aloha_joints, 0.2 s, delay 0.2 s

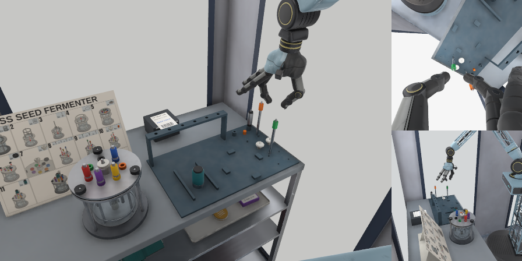R joints 33 36 32 104 -27 42 -37, 728 -100 259, 9 0 -100, 63 77 6, 30, tips 0 -28 176, 30 122 160, 0 26 178, -30 125 157. Torso joints 647. Camera 2 285 690, 81 -12 -58, -16 -99 -1
[0.579, 0.629, 0.566, 1.820, -0.474, 0.734, -0.654, 0.20, 0.000, -0.028, 0.176, 0.030, 0.122, 0.160, 0.000, 0.026, 0.178, -0.030, 0.125, 0.157, 0.647]

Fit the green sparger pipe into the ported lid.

[0.560, 0.698, 0.516, 1.814, -0.530, 0.662, -0.631, 0.20, 0.000, -0.028, 0.176, 0.030, 0.125, 0.156, 0.000, 0.026, 0.178, -0.030, 0.125, 0.157, 0.647]
